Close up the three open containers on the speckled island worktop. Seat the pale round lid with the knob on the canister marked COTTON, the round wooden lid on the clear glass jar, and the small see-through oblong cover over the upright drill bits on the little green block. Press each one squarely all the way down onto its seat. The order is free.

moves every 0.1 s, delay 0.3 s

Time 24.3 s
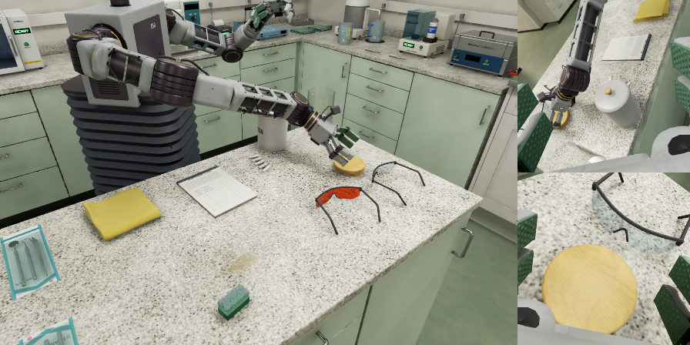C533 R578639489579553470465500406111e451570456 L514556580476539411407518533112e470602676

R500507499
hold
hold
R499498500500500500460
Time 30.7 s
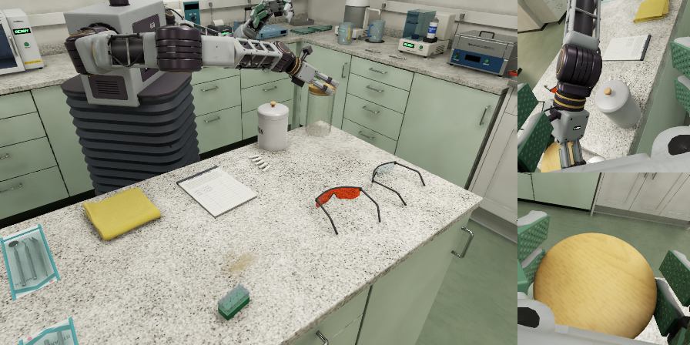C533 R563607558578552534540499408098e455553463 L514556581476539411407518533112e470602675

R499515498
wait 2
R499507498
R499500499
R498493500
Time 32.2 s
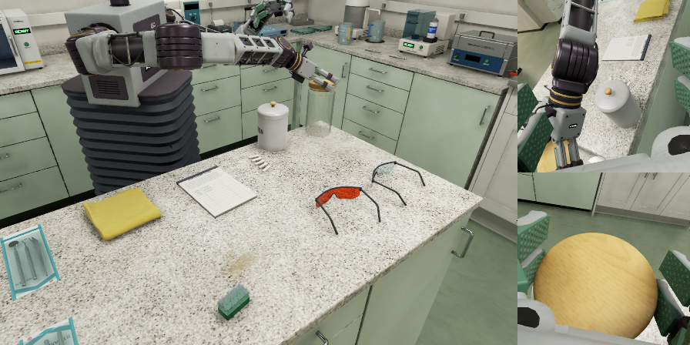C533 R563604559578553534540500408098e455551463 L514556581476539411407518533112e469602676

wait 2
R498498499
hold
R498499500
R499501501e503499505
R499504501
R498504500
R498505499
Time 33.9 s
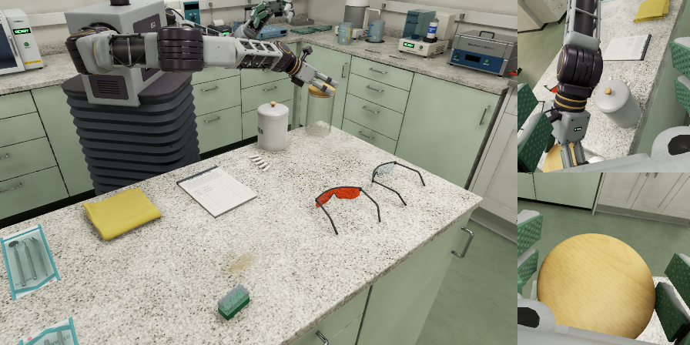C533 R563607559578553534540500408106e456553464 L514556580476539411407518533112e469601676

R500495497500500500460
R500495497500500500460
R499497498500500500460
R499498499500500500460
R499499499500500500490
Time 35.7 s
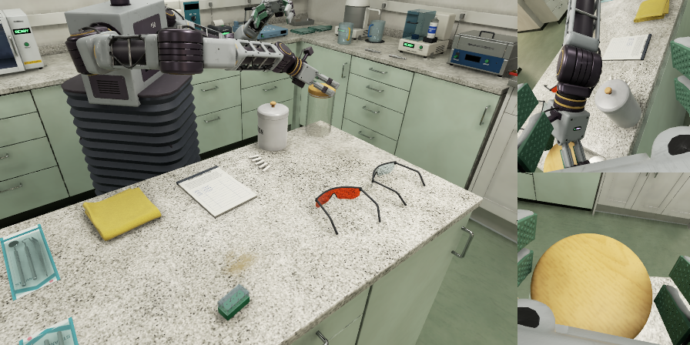C533 R564608559578553534540500408112e455554463 L515556580476539411407518533112e469602676

hold
hold
hold
hold
R497489499e500491503
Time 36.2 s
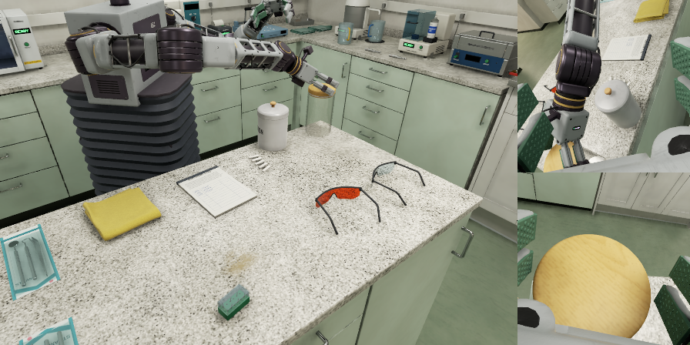C533 R563607559578553534540500408112e455553463 L514556581476539411407518533112e469601676

R495479498
R490467496
R485462493
R480462491
R478467490e486482487
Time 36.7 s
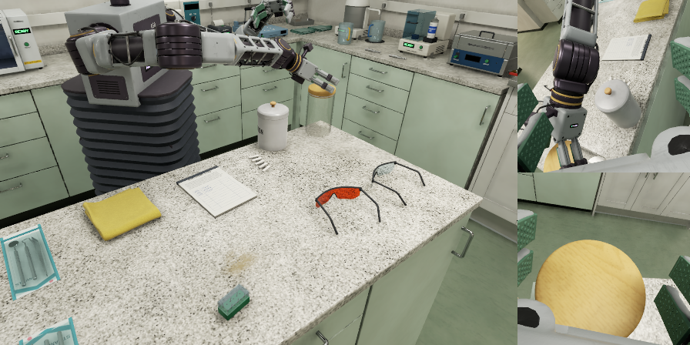C533 R563603558578553534540500408112e455550463 L514556580476539411407518533112e469602676

R480475492e488485490
R485482494
R491491497
hold
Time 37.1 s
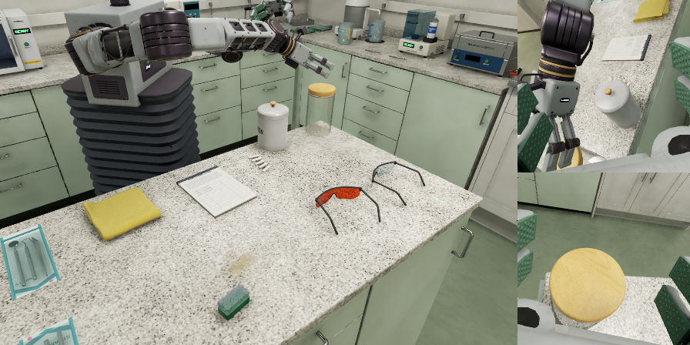C533 R557590556578553534540500408112e449543457 L514556581476539411407518533112e469602676

hold
hold
hold
hold
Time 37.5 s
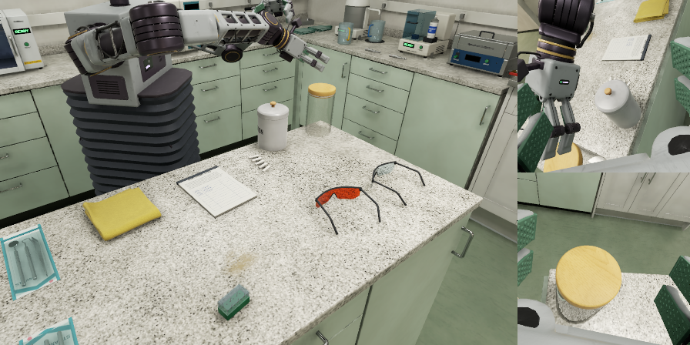C533 R552584554578553534540500408112e446540455 L514556580476539411407518533112e469602676

hold
hold
R499499499
hold
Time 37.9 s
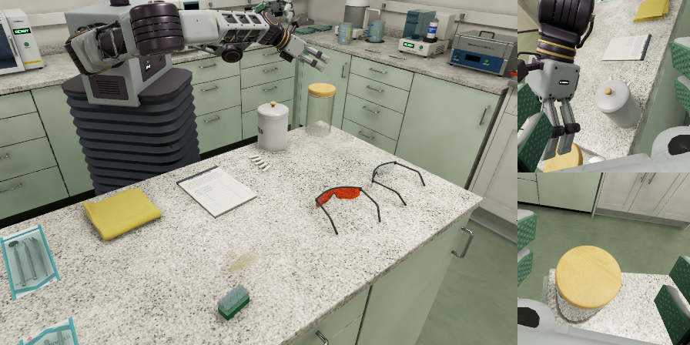C533 R552584554578553534540500408112e446540455 L514556580476539411407518533112e469602676

hold
hold
hold
hold
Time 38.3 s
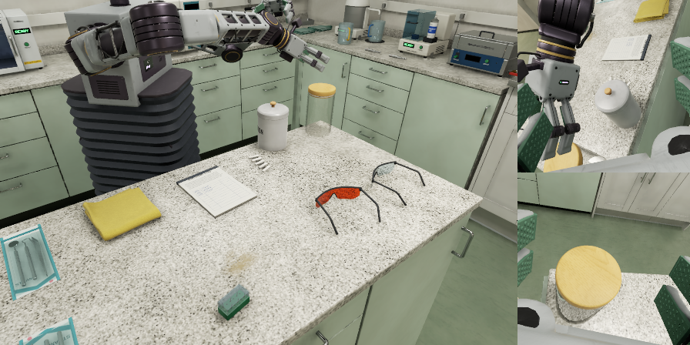C533 R552585554578553534540500408112e446540455 L514556580476539411407518533112e469602676

done
